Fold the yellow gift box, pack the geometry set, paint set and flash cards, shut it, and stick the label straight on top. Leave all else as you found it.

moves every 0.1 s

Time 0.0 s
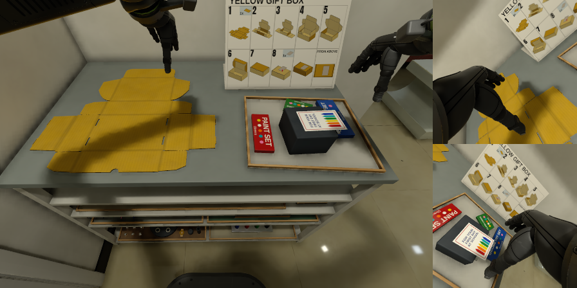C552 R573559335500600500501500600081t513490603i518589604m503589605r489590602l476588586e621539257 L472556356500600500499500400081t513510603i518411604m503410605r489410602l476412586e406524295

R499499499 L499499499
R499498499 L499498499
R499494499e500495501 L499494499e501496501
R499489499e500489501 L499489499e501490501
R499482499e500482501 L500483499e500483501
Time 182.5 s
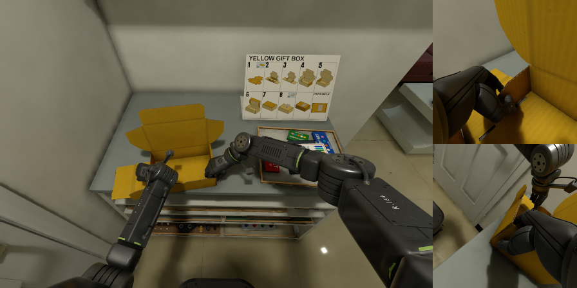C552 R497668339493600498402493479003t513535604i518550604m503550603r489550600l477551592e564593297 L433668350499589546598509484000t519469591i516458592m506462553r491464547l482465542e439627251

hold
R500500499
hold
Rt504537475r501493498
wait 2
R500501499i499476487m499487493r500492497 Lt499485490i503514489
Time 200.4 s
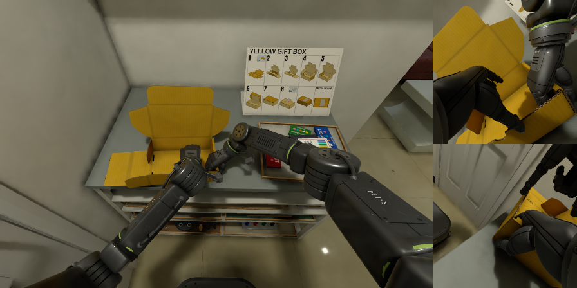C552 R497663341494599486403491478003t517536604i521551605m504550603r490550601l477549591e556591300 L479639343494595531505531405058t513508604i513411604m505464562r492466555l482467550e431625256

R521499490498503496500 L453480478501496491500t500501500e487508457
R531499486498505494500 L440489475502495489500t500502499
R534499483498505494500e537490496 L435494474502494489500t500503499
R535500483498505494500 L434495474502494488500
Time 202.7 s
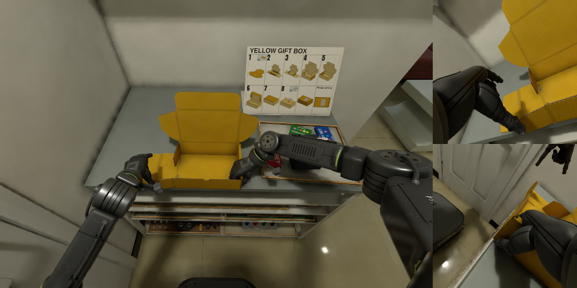C552 R520663332503599485401501488002t516537603i517553605m503551604r489549601l477549591e583585294 L447634329512594533521531407061t513511603i513411604m505464562r492466555l482467550e412622229

B503487513
B507474528
B511460542
B515449552
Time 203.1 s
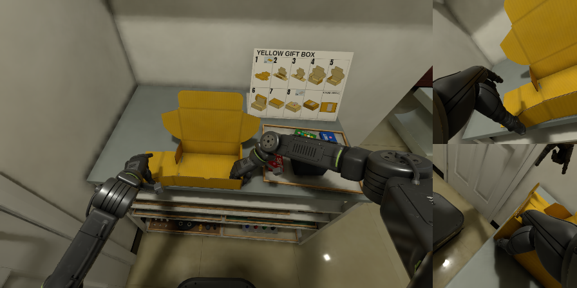C551 R521663332502599485401501488002t516537603i517553605m503551603r489549601l477548591e585586294 L447634330512593534521531407061t513511603i513411604m505464562r492466555l482467550e414623230

B517442560
B519439564
B518439564
Rt503537473r501496499 B517443560
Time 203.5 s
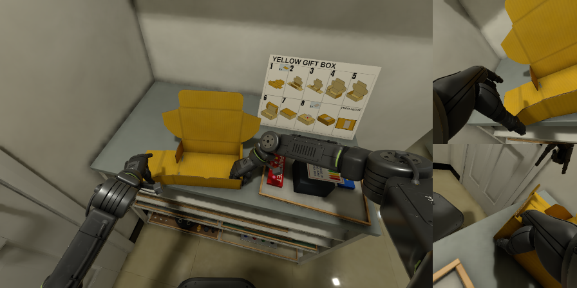C552 R519663332502599485401500489002t516537603i517553605m503551603r489549601l477548591e583586294 L446634330511594533521531407061t513511603i513411604m505464562r492466555l482467550e411622229

B514451552
B511462540
B507475526
B503488512
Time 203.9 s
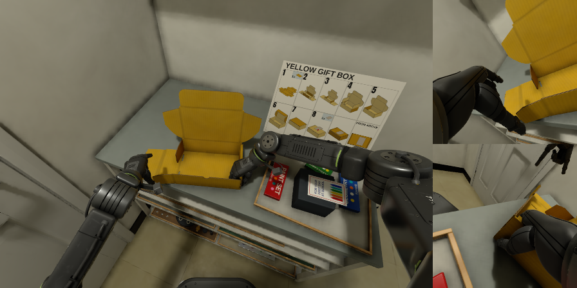C552 R519663332502599485401500489002t516537603i517553605m503551603r490548601l478548591e582585293 L446634329511594533521531407061t513511603i513411604m505464562r492466555l482467550e410622229

hold
Rt502536474i500475488
hold
hold
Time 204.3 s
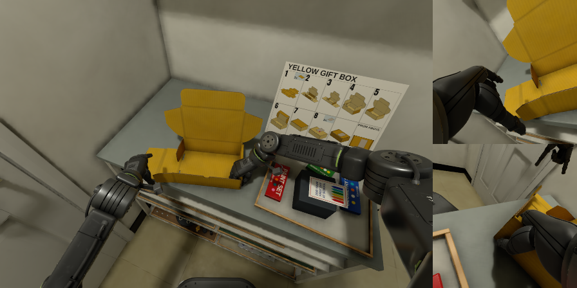C552 R520663332502599485401500489002t516537603i517553605m503551603r490548601l478548591e584586294 L447634329512593534521531407061t513511603i513411604m505464562r492466555l482467550e412622229

hold
R500500499500498500500
R499499499500496500500
R499499498500495500500
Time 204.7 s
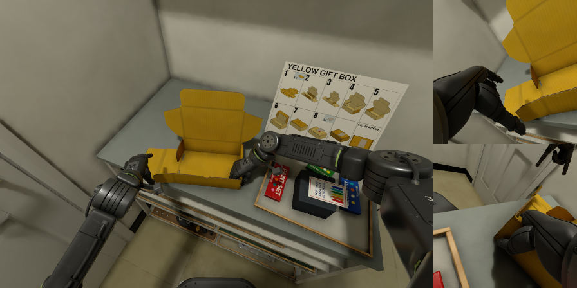C552 R519663332502599486401500487002t516537603i516553605m503551603r490548601l478548591e583586294 L446634329511594533521531407061t513511603i513411604m505464562r492466555l482467550e412622229

R499499498500494500500
R498500498500494500500
R498500499500494500500
Rt500536474i500474487r500497499
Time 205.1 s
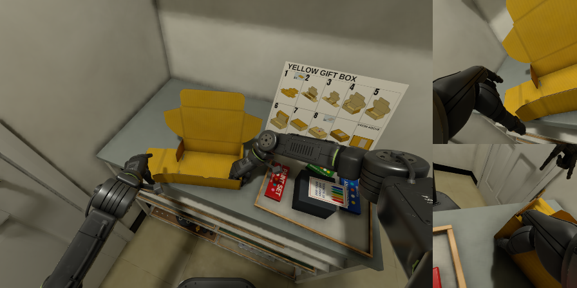C552 R519663332503599486402500480001t517538603i516553605m503550603r490546601l478548591e581586294 L446634329511594533521531407061t513511603i513411604m505464562r492466555l482467550e412622229

hold
R500499499
hold
Ri499475488
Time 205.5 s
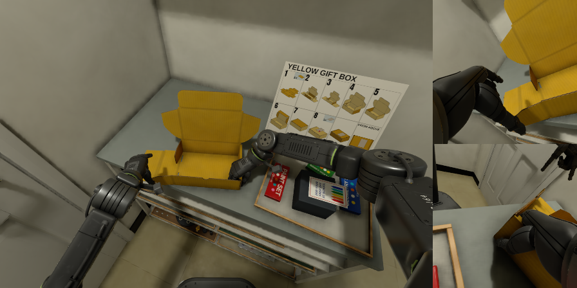C552 R519663332503599486402500479002t517537603i518553605m503550603r489546601l478548591e581586294 L446634329512594533521531407061t513511603i513411604m505464562r492466555l482467550e412622229

R500499499500499500500
hold
hold
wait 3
R500499498
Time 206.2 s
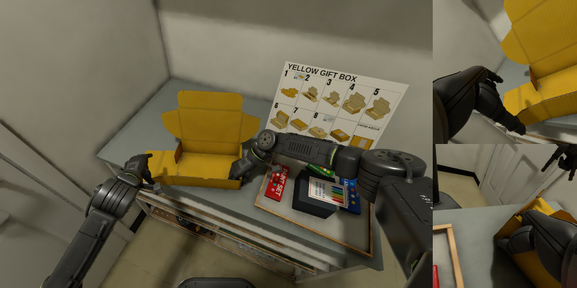C552 R519663332503599486402500478002t517537603i517553605m503550603r489546601l478548591e581586295 L446634329512594533521531407061t513511603i513411604m505464562r492466555l482467550e412622229

Rt499536475
hold
R501499499
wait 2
Rt498536474
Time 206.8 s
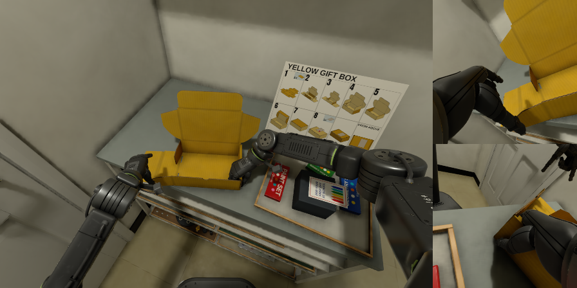C552 R519663331503599486402500478002t517537603i517553605m503550603r489546601l478548591e581586294 L447634329512594533521531407061t513511603i513411604m505464562r492466555l482467550e412622229

R500499499500502500500t497520490i500487495m500495498r500499500 L499500505500502500500
R500499500500507500500t501500500i500499500m500499500r500499500 L497501516500507500500
R500499500500511500500t500499500i500501500m500501500r500501500l500501500 L497506521500512500500
R500499501500513500500t500499500i500502500m500502500r500502500l500502500 L500513518500517498500
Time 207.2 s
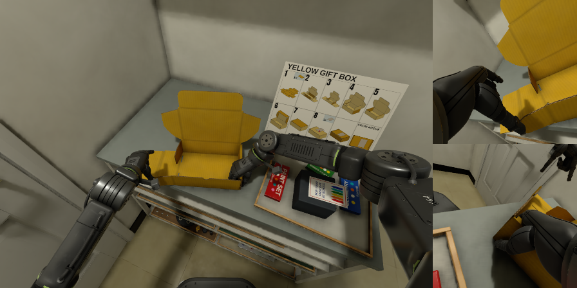C552 R519663332502599485401500486006t517534604i517554605m503551604r489547601l478549591e582586294 L446635334514594532513530406061t513511603i513411604m505464562r492466555l482467550e409621233

R499501500500511500500t499500499i500503500m500502500r500503500l500503500 L502526511500517496500
R500505500t500499499i500503500m500503500r500503500l500504500 L501540509499514494500
R500507499t498487500i500508500m500509501r500509500l500509500 L500540516499509494500
R501507499t496482499i500509500m500512501r500511500l500510501 L500526528499505495500
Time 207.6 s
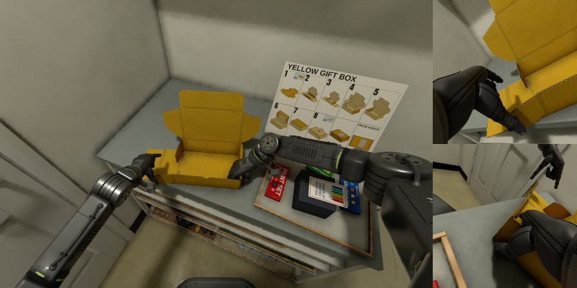C552 R519663333501599486400500493017t516527604i517559605m503555603r489553601l477556591e584586293 L447647339524593528500529404061t513511603i513411604m505464562r492466555l482467550e403618236

Rt496484500i500509500m501514502r500511501l500510500 L505509537
Rt497493500i500507500m501513502r500510501 L512500541
Ri500506500m501512502r500508501 L522498536
Rm500512503r500508501 L532498528
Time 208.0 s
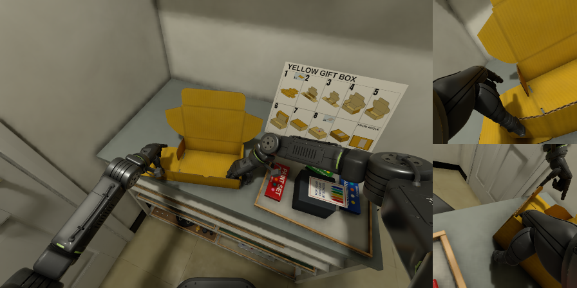C552 R519663333501599487400500494036t513516604i517567605m504563603r490562601l477564591e584586293 L451648352526593527499528404062t512512603i513411604m505464562r492466555l482467550e407619248

Rt500501500i501503500m500511503 L539499516499500501500t501498501
Ri501501500m500510503l499500500 L543500504496501501500
Rr500504502 L542502493492502501500
Ri501499501m499510504r500503502 L538505482488503501500t503496502
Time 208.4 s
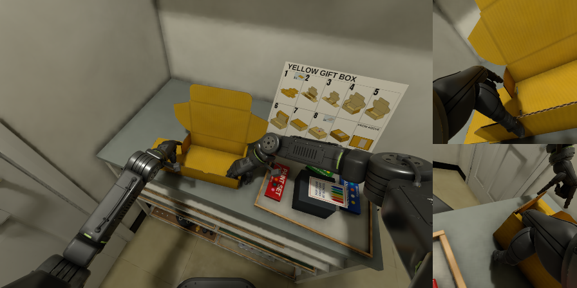C552 R519663333500599487400499494037t513517604i517569605m504565603r490564602l477564591e584586293 L465649353525594522497523403063t511512602i513411604m505464562r492466555l482467550e417622254

Ri502498501 L529505480488503501500
Ri502497501m499511504 L517503485t503497501
R500494496r500502501 L506490496496501500500t500501500
R500472496i501497500e509482504 L500470506499501500500
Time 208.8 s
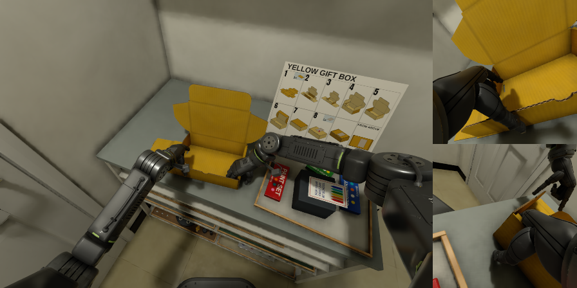C552 R519662332500599486400500494038t513517604i518566606m503570606r490565603l477564591e584586293 L470648348525596512495514401060t514510604i513411604m505464562r492466555l482467550e420623255

R498454500500501499500m499510503r500499500e515472505 L489462504502504501500
R496447508502505500500m500496499r500497499e515469505 L475471492507510502500
R493456515505511500500i499499499m500490498 L461487479511516502500
R489468523507516501500i499498500m500488498r500498499 L453497472514519503500
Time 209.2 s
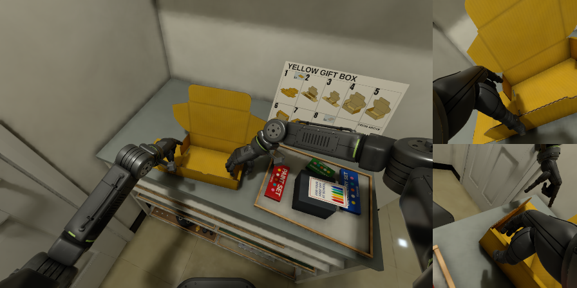C552 R517647335500599489400500501036t513517604i518564605m503568606r490563602l477564591e589577294 L462640346525595517483522404061t513511603i513411604m505464562r492466555l482467550e411619254

R486477528509520502500i499497500m500492499r500499500 L451500471514520503500
R485482532510521502500 L451502471514520503500e434454467
R485490527509521501500 L455504475513519502500e439447476
R485500517505519500500 L461508482511516500500e447444490
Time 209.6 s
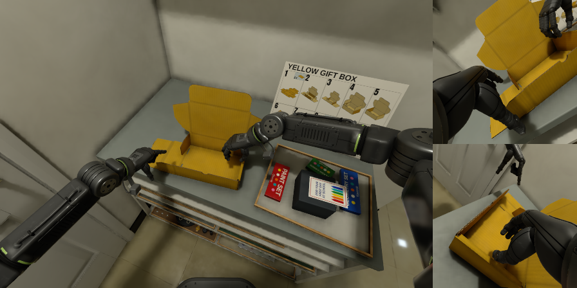C552 R513642346497600499403498525032t513517604i517562606m503562606r490562602l477564591e589573296 L447641337526593526461535415061t513511603i513411604m505464562r492466555l482467550e390606243

R484509506502517499500 L468512488508515498500e456442506
R484513501501515499500 L469514493506512498500e466447515
R486513500500513499500 L469514496505510498500e485475504
R488511499500511499500 L471514498504508498500e502505490
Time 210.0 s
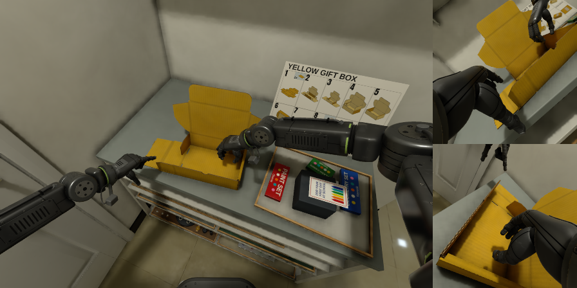C552 R508645347499600500408499540032t513517604i517561606m503562606r490562602l477564591e585572298 L438644335532590529451541423061t513511603i513411604m505464562r492466555l482467550e377589244

R489510499500510499500 L476512497504508497500
R490510498500509499500 L480511497504509497500
R490515499500510499500e486506505 L477513497505510497500
R489531499500512500500 L468520497506514496500
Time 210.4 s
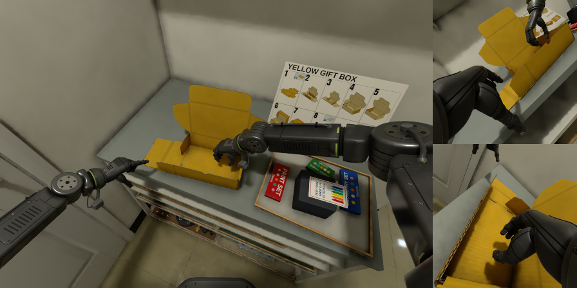C552 R504650347500600500414500551032t513517604i517561606m503562606r490562602l477564591e582573300 L429649335538588529444547432061t513511603i513411604m505464562r492466555l482467550e382598239

R489543500500513500500 L464523497507515495500
R492543499 L473518497506512496500
R496532499
R500517499 L497502498
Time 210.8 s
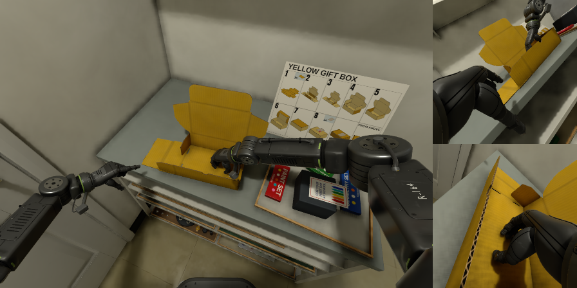C552 R501663347500600499420500559032t513517604i517561606m503562605r490562602l477564591e576581299 L421655334546584529439554442061t513511603i513411604m505464562r492466555l482467550e389606240

hold
R502504498
hold
Ri501501500
Rm501500500
R502504498500500499500i501501500
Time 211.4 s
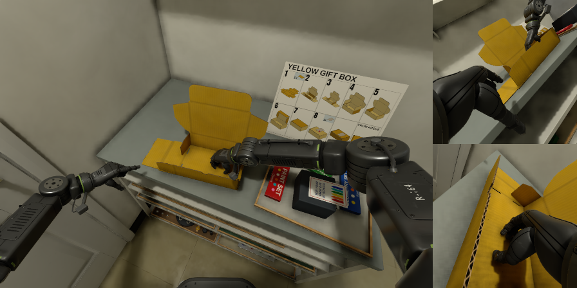C552 R501663348499600500420499559032t513517604i517561605m503562605r490562602l477564591e575582299 L420655334546584529438553442061t513511603i513411604m505464562r492466555l482467550e389606241

Rt500501501 L504496502499498500500
R502505498 L515488508495492501500
R502506498 L526479515492485501500
R502507499 L534473520490480502500e477471510
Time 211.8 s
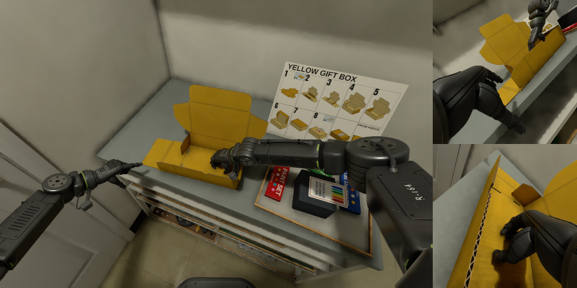C552 R501663348500600500420500560031t513518605i518562605m504562605r490562602l477564591e575582300 L424652337543586528442550435061t513511603i513411604m505464562r492466555l482467550e387604241

R502508499 L536473521490479501500e472459522
Rm499500500 L531477517492481501500e474456529
Rt500499500 L526483512494485500500
L524485509495488499500
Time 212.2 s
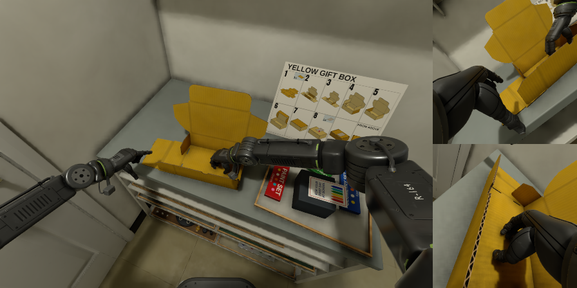C551 R501663348500600500420500560031t513517605i518561605m503561605r490562602l477564591e575582300 L434645343535590527458541419061t513511603i513411604m505464562r492466555l482467550e379591250

L527487510495488499500
L534490513493484500500
Ri499501501 L533499517492482501500
L526515521491484500500
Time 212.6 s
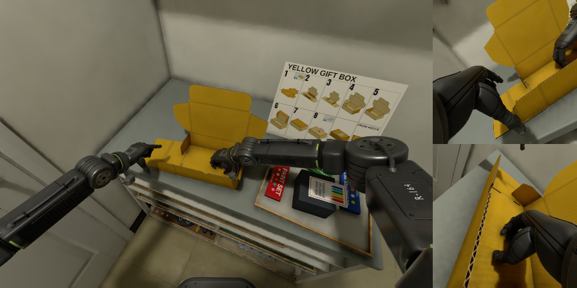C551 R501663348500600500420500560031t513517604i518561605m503561605r490562602l477564591e575582300 L445642346532592525471535411061t513511603i513411604m505464562r492466555l482467550e387602251

L518525526493489498500
L513520533495494498500
L514509538
L520499539
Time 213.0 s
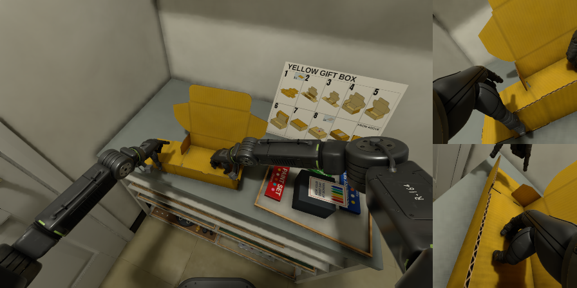C551 R501663348499600500420499559032t512517604i517561605m503561605r490562602l477564591e575582300 L450648356531592522481529406061t513511603i513411604m505464562r492466555l482467550e398610258

Ri500502500 L528497533
L536497523
Rt501501500 L541498511499500501500
L543500498497501502500t501498501
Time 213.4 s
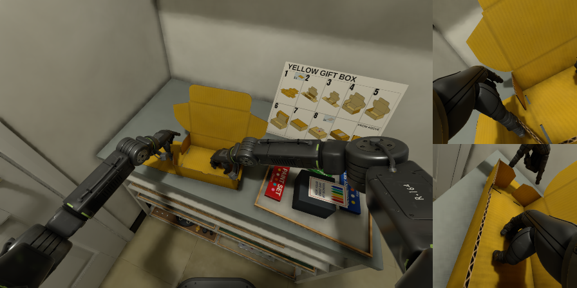C552 R501663348500600500420500559032t512517604i518561605m503562605r490562602l477564591e575582300 L458648365531593521480528406062t511512603i513411604m505464562r492466555l482467550e408612267

Rt501501501i500502501 L541502486493502503500t502498501
L535506475488503504500t503498501
L526507473487503503500t504498501
Ri500502500 L515505480490502502500
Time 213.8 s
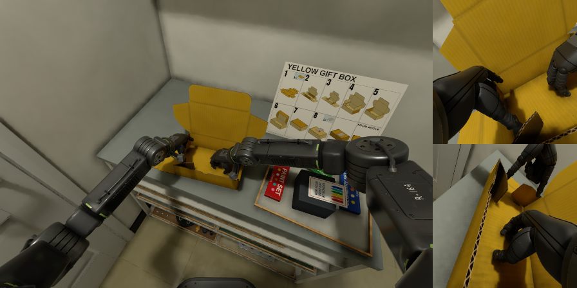C551 R501663348500600500420500559031t513517605i518561606m503562605r490562602l477564591e575582300 L471649360528595513477519405059t511509604i513411604m505464562r492466555l482467550e414615268

Ri500502500 L506498491t503501500
L502483501
L497474506501500501500t501502499
L489475508504499502500t501503499
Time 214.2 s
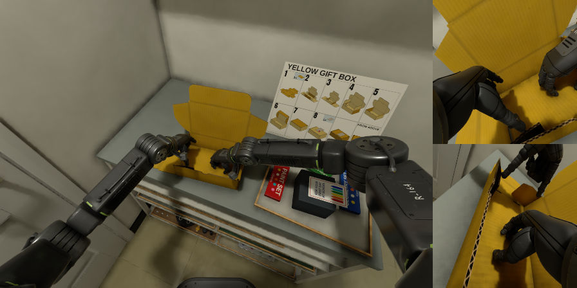C551 R501663348500600500420500559031t513518605i518562605m503562605r490562602l477564591e574582300 L473646357527596507476513404059t514508604i513411604m505464562r492466555l482467550e414614270

L483489507505499502500t500503499
Rt500499500 L485509504t499501500
L491521500502500501500t498500500
Ri499501500 L496519499
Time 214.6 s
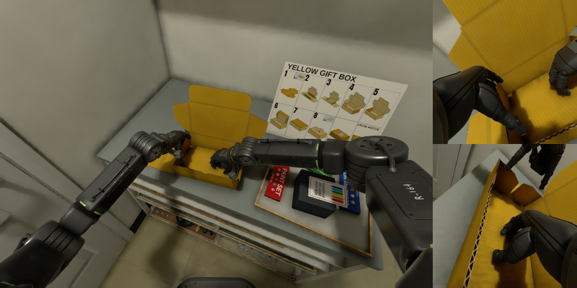C551 R501663348500600500420500559031t513518605i518562605m503562605r490562602l477564591e574582300 L469644359525596511476517404061t514511603i513411604m505464562r492466555l482467550e412614269

hold
Rm501500500
hold
Rt501499500
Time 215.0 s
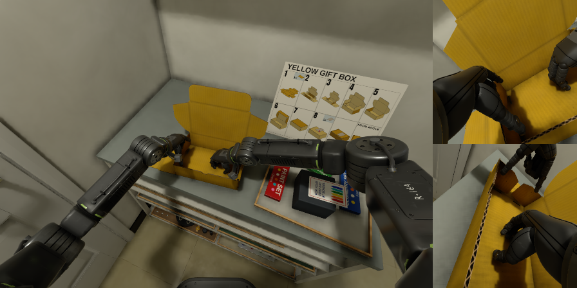C552 R501663348500600500419500559031t512517604i517561605m504561605r490562602l477564591e575582300 L468648358525596511476517404061t513511603i513411604m505464562r492466555l482467550e412614268

hold
hold
Rm500501501
L500500501
hold
Rt501499501i500502501m499501501
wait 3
R502506499 L500500498
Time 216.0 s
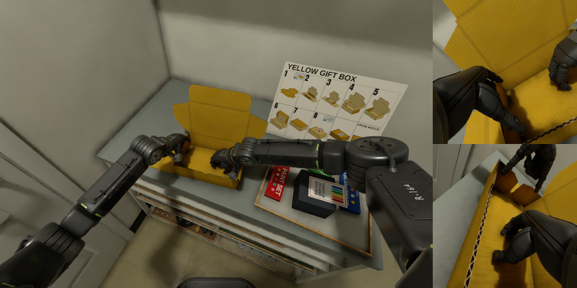C551 R501663348500600500419500559031t512517605i517561605m503561605r490562602l477564591e575582300 L468648359525596511476517404061t513511603i513411604m505464562r492466555l482467550e412614268

R502503499 L500500495
R502501499m500502500 L499500494
R502499499 L499500492500499500500
R502499499500495500500 L499500488500495500500
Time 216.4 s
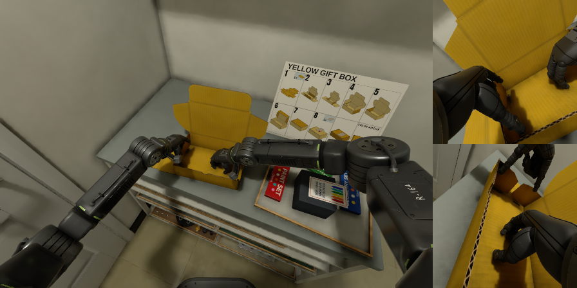C552 R501663347500600500420500559031t513518605i518562606m503562605r490562602l477564591e575582299 L468648357525596511476517404061t513511603i513411604m505464562r492466555l482467550e411614266

R501499499500489500500m501500500 L498500482500490500500
R501499499500485500500i500501500m500499500 L498499479500486500500
R501499499500484500500 L498500477500484500500
R500499499500484500500t499501500i500499500 L499500477500483500500
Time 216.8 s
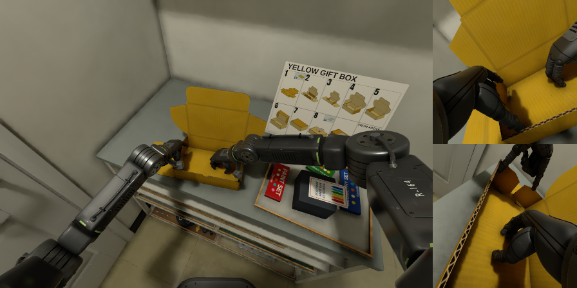C552 R501663347500600500412500547033t513516605i518563606m503562605r490562602l477564591e574580300 L467648350523596514489517402060t513510604i513411604m505464562r492466555l482467550e412618259

R500499499500484500500e496504499 L500500479500483500500
R500499498500488500500 L501500485500488500500
hold
hold
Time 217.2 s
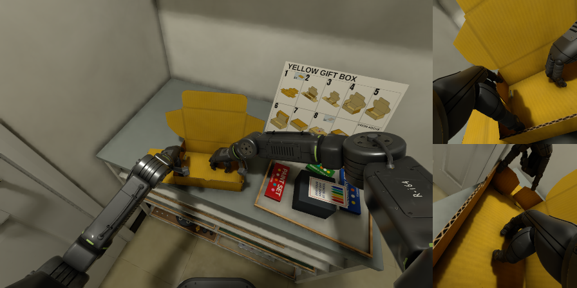C552 R501662347500600500406500535032t513517605i518562606m503562605r490562602l477564591e573581300 L467648345521596518504517402060t513510603i513411604m505464562r492466555l482467550e416622252

L500500498500499501500
hold
hold
hold
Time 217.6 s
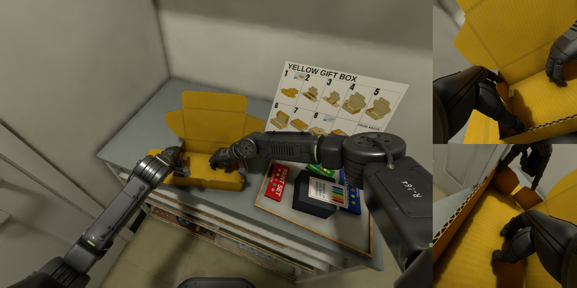C552 R501662347500600500406500534032t513517605i518562606m503562605r490562602l477564591e573581300 L467648345520596518505517402060t513510603i513411604m505464562r492466555l482467550e417622252

R500501499
R500502499
L502499496
L504499491e498500497
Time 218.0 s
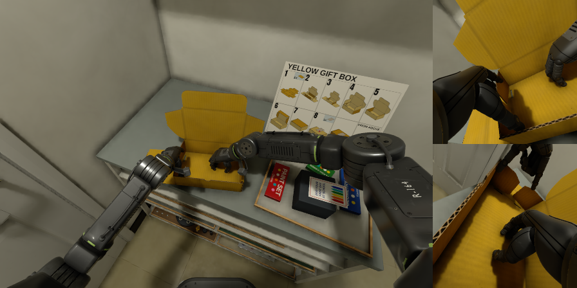C552 R501663347500600500406500534032t513517605i518562606m503562605r490562602l477564591e573581300 L467648345520596518505517402060t513510604i513411604m505464562r492466555l482467550e417622252

Rt500500499i500500499 L506500488
L506500487t500502499
L505500491t500503499
L503496495
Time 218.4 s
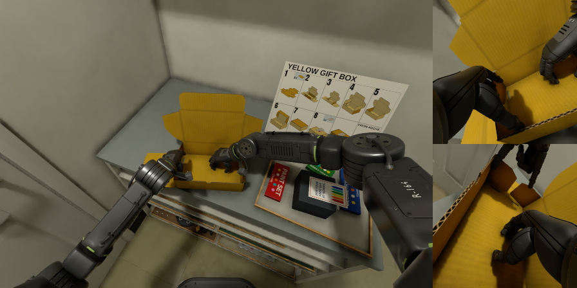C552 R501663347500600500406500534031t513517604i518561605m503561605r490562602l477564591e573581300 L469648341520596518505517402059t513509604i513411604m505464562r492466555l482467550e416623250

R500502499 L500480500501501500500t500504499
R500503499 L495465503502503500500
R500504499 L484468497505509501500
Rt500501500 L473482490507515502500t500499500
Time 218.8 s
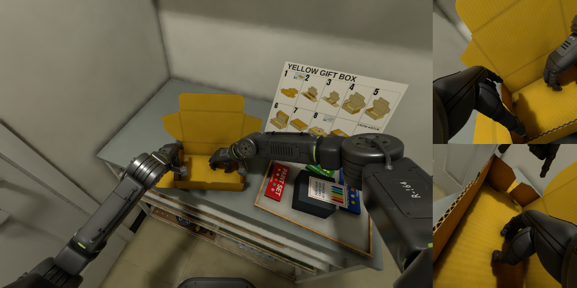C552 R501663347500600500406500534032t513517604i518561605m503561605r490562602l477564591e572581301 L467640342520596520502520402062t513512603i513411604m505464562r492466555l482467550e413621252

Rt500509499i500497500m500498500 L465497482510520503500
Rt501517497i500493499m500496499 L461502479511521503500
Rt502522494i500490498m500495498 L461504478511522503500
Rt501514496m500497499 L461505479511522502500
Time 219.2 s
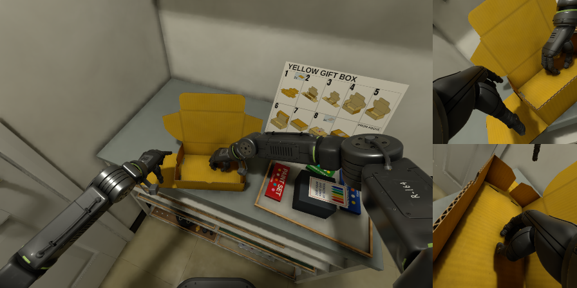C552 R501663348500600500406500534015t514531602i518559604m503557604r490562602l477564591e573582301 L455639336522594526479531407061t513511603i513411604m505464562r492466555l482467550e395611243

R503504498t499487503i500503501m500504501 L460510482511522500500
Ri500509503m500505502 L459516485510521498500
Ri500510503m500506502 L460520489509519497500
R501504499t499489502i500510502m500505502 L462521494507516496500
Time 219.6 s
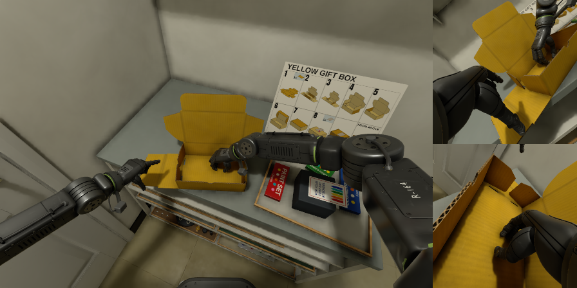C551 R501663348500600500406500534023t513523604i517557605m503560605r490562602l477564591e573582301 L441645331531590531455543422061t513510603i513411604m505464562r492466555l482467550e378592242

Rt499491501i500510501 L461521497507513496500e480446534
Rt499491501i500511501 L455524497507514496500e491464531
Rt499491501i500510501 L453527493507517496500e499484523
Rt499491501i500509501m500504501 L464522492505516497500
